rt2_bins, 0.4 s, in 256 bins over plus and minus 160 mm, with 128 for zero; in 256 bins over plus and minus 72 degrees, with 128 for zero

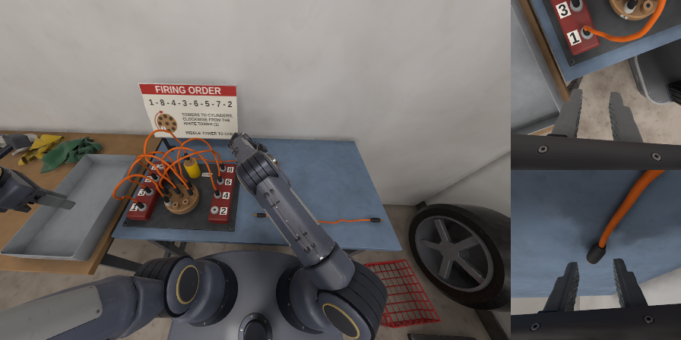R 614 -45 41, 22 -67 -71, 95 31 0, 36. L 218 499 311, 18 -9 -98, -43 -90 0, 28. Base. Head 3 53. Camera 46 6 701, 60 3 -80, 5 -100 0

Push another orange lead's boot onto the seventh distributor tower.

0 131 116 112 127 128 128 171 128 128 128 128 128 128 189 128 128 128 128 128
